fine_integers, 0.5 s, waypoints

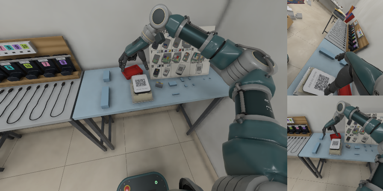R 559 -51 188, 0 1 -100, 11 99 1, 96, tips 15 -12 123, 23 106 124, 6 106 125, -10 40 66, -21 39 60. Base. Camera 130 -17 497, 63 -11 -77, -18 -98 0
55870,-5104,18821,1661,31367,186,9600,1502,-1228,12299,2320,10557,12428,590,10633,12533,-971,4006,6627,-2087,3927,6015,0,0,0

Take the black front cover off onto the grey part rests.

57211,-6337,18305,8,31343,83,9600,1492,-1200,12307,2325,10562,12426,544,10633,12532,-968,4003,6607,-2062,3927,5997,3,-1,0
